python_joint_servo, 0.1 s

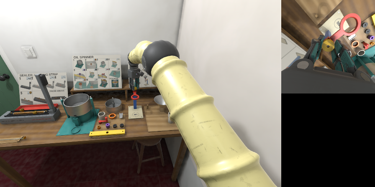R joints 121 -19 1 47 9 -72 154, 967 61 220, 0 0 -100, -64 77 0, 34. Torso joints 602. Camera 140 1 667, 85 1 -52, 1 -100 0
arm.servo_j([2.105, -0.325, 0.010, 0.822, 0.164, -1.258, 2.685])
arm.gripper.move(0.034)
torso.move(0.602)

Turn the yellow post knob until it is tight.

arm.servo_j([2.104, -0.325, 0.010, 0.825, 0.164, -1.254, 2.685])
arm.gripper.move(0.046)
